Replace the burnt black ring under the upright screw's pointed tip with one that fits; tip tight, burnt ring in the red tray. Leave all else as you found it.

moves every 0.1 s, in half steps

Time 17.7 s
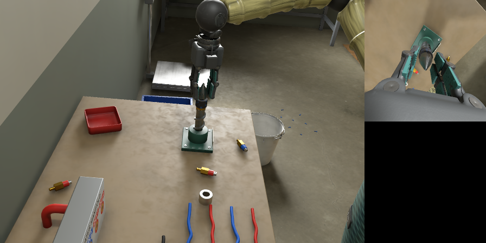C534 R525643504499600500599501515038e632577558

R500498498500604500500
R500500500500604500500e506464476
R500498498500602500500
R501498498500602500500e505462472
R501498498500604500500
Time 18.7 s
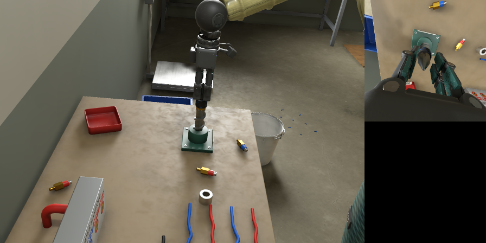C534 R525643504500600501478501402038e635554540

R500500498498602500500e500452451
R500500498500604500500
R501498498500604500500e497450437
R501496498500602500500
R500500500500602498500e492454428
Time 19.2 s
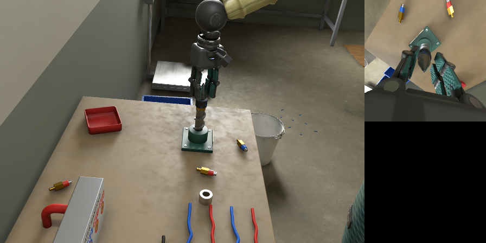C534 R525643504500600500407500463038e635541524

R500500500500602500500
R500500498500604500500e490456420
R501498498500596500500
R500498500500558500500
R500500500500520500500
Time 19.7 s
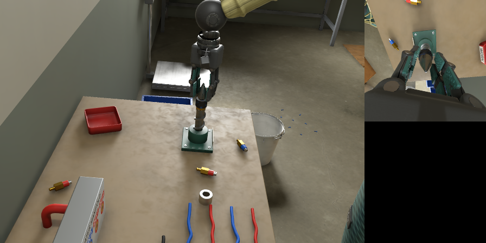C534 R525643503500600500410500544038e632530505

hold
R500500500500500500462
hold
hold
hold
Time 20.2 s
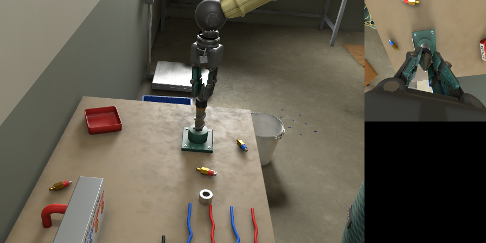C534 R525643504500600500411500546025e632530504

R501500496500492500500
R501500496500454500500e507520544
R501500496500414500500e513538579
R501500496500396500500
R501500496498392499500e510552590
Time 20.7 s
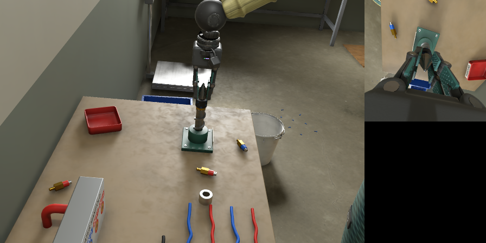C534 R525643504500600501400500496025e634536516

R501498496498392499500e508558591
R501498496498392500500
R501498496498390500500e504558573
R499498496500392500500
R499498496498392500500e499558564
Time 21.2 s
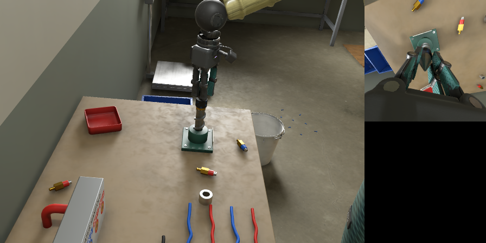C534 R525643504500600501450501413025e635550536

R499498496498392500500
R499498496498390500500e497556554
R499498496500390500500
R499498496498392500500e497552544
R499498496498392500500
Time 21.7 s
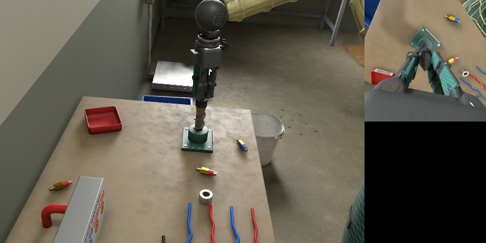C534 R525643504500600501546501411025e634564549

R499498496499390502500e495548536
R499498496500392502500
R499498496500392500500e493546531
R499498496500390500500
R500498498498390500500
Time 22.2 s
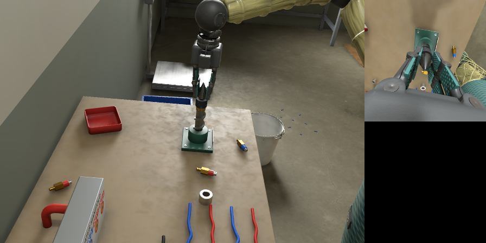C534 R525643504500600501600500491025e632575557

R500498498498392500500e494540524
R500498498498394500500
R500498498498392500500
R500498498500392500500e492536518
R500498498500400500500
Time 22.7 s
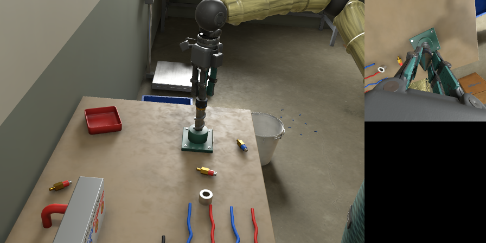C534 R525643504500600500561500580025e630584562

R500498498498436500500
hold
hold
hold
R501498498500502500513
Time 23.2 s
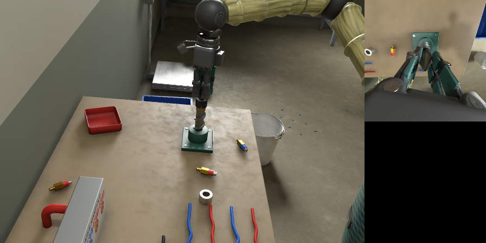C534 R525643504500600500536500593025e630586563

R501498498500506500500
R500500498498518500500
R500500500498536500500
R500500500500564500500e505486495
R501498498500588500500
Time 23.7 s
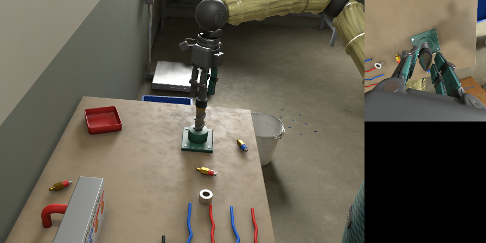C534 R525643504500600500568500574038e630584562

R501498498500600500500e507472486
R500498498500604500500
R500500498500604500500e506468482
R500500498500604500500
R501498498500604500500e507466480
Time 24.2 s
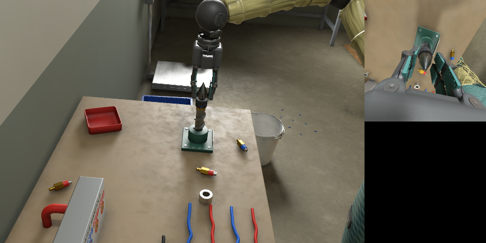C534 R525643504499600500599501486038e632576557

R500498498500604500500
R500500498500602500500
R500498500500602500500e505462472
R501498498500602500500
R500500500500602500500e504460468
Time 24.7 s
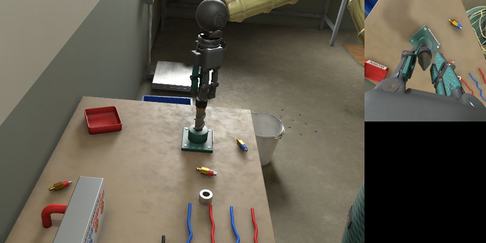C534 R525643504500600501553501415038e634565550

R500498498500604500500
R500498498500604500500e503456462
R501498498500604500500
R500500498498602500500e503454454
R500500498500602500500
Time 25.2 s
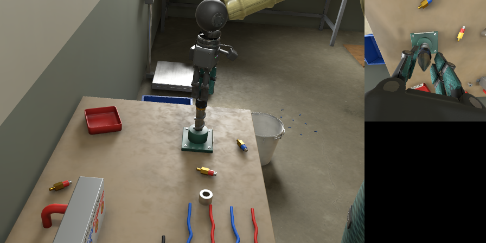C534 R525643504500600500451500413038e635552539

R500498498500604498500e499452445
R500498498500604500500
R500500500500602500500e499452436
R501498498500602500500
R501498498500604500500e494452425
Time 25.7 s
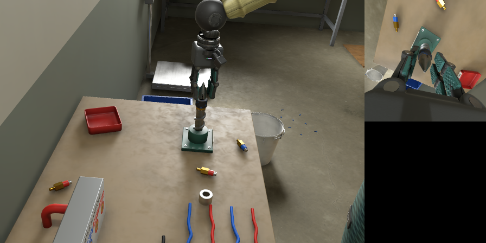C534 R525643504501600500400501492038e634539521

R500500498500604500500
R500500500500594500500e487462423
R500498500500560500500
hold
R500500500
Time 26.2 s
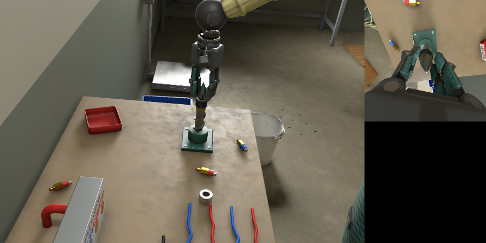C534 R525643504500600500411501546038e632531506

R500502500500498500462
R500500498
hold
hold
R503498495500492500500
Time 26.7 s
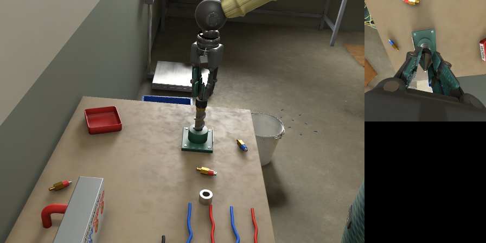C534 R525643504500600500411500545025e632531506

R503498495500456500500e506518540
R503498495500416500500
R503498495500396500500e511548588
R501498496500392498500
R501498496498390499500e507556585
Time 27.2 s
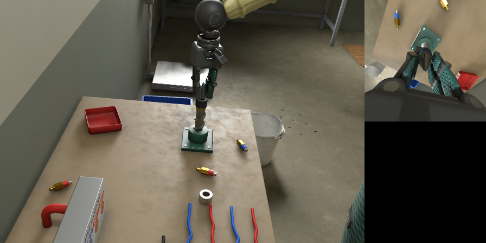C534 R525643504500600501403501476025e634540522

R501498496498392499500e505558579
R501498496498392500500
R501498496498392500500e500556566
R501498496500392500500
R499498496500392500500e497556554
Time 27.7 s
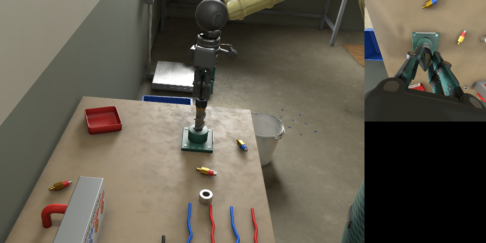C534 R525643504500600501478501403025e635553540

R499498496500392500500
R499498496500392500500e497552546
R499498496500390500500
R499498496498390500500e495548538
R499498496498392500500
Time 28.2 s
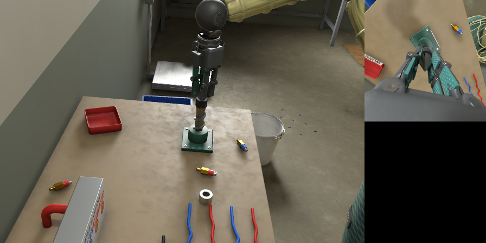C534 R525643504500600501570501429025e634567551

R499498496500392500500e494544532
R499498496500392500500
R499498496498392500500
R501498496498390500500e496542524
R501498496500390500500
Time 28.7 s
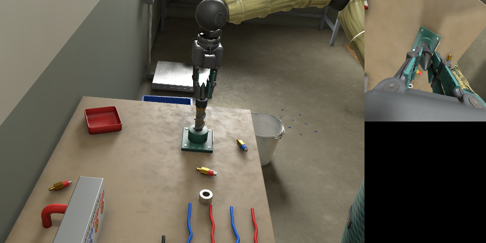C534 R525643504500600500598500522025e632577558

R501498496498392500500e493540522
R501498496498392500500
R501498498500392500500
R501498498500398500500e491532515
R501494498500436500500
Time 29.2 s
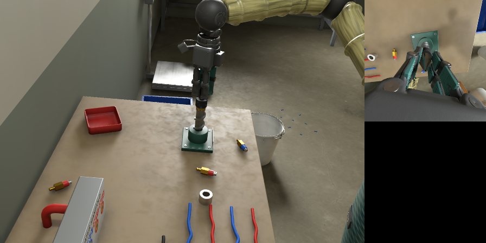C534 R525643504500600500540500592025e630586563

R500490498
R500490498500496500500
hold
hold
hold
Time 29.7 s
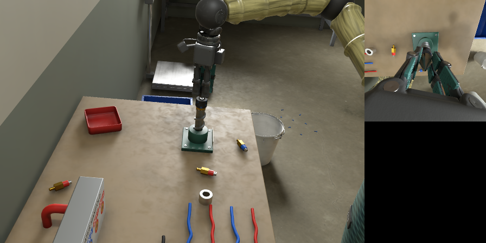C534 R525641504500600500536500593025e630586563

hold
hold
R502498500
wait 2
R501482498
R497468497
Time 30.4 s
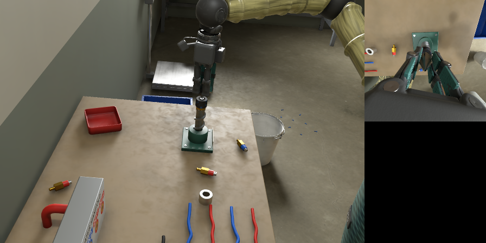C534 R525639504500600500536500593025e630586563

R474462488
R447468478
R420484468e427484462
R408504463
R409526465
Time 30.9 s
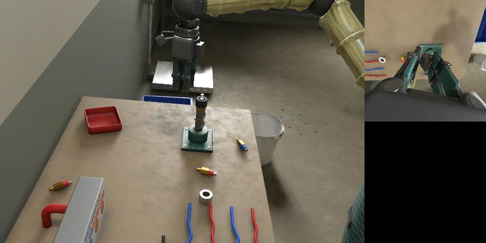C534 R507635497501600500536500593025e615581554

R418546467
R443572477e445526485
R466592486e463538501
R486602495e478540510
R498604499e485538514
